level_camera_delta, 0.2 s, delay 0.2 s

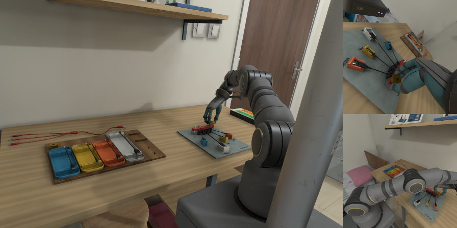R 213 356 950, 0 100 0, -83 0 -56, 22, tips 12 21 105, 21 56 106, 5 56 106. Base. Camera 409, 3 33 94, 100 -9 0

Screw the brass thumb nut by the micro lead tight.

R500500501500574500483t501510497i499495498m500496498 B500500500
